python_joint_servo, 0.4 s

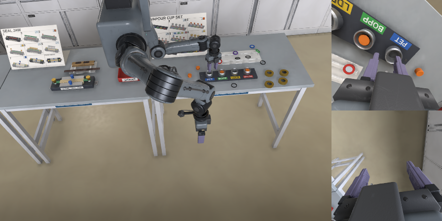R joints -40 122 7 129 -47 -2 142, 322 -382 234, 0 0 -100, 0 -100 0, 94. L joints 10 -2 6 87 -16 -97 -58, 487 249 73, 0 -1 -100, -93 -37 1, 39. Torso joints 605. Base. Camera 205 -1089 1265, -3 64 -77, 100 -3 -6
right.servo_j([-0.699, 2.123, 0.127, 2.260, -0.816, -0.043, 2.479])
right.gripper.move(0.094)
left.servo_j([0.170, -0.032, 0.102, 1.525, -0.278, -1.698, -1.011])
left.gripper.move(0.039)
torso.move(0.605)
base.move(0.000, 0.000, 0.000)

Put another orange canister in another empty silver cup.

right.servo_j([-0.699, 2.123, 0.127, 2.260, -0.816, -0.044, 2.479])
left.servo_j([-0.085, -0.061, 0.130, 1.807, -0.311, -1.725, -1.018])
